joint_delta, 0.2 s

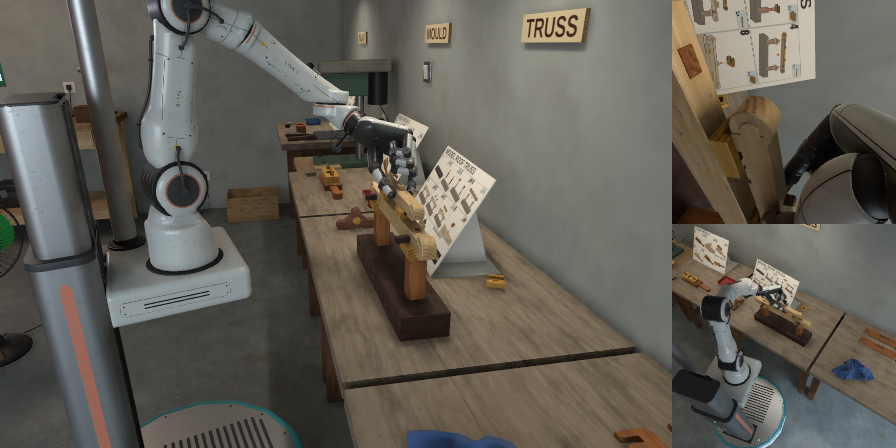R joints -10 3 123 -91 67 35, 548 -134 264, -19 -73 -66, 97 -26 0, 9, tips 21 44 177, 22 85 178, 9 63 89, -14 60 79, -31 59 72. Torso joints 505. Base. Camera -18 -1046 592, 37 86 -36, 91 -41 -2

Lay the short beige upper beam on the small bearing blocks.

R493505498500505504491t502521494i503480494m500500500r500500500l501500500 B500500500
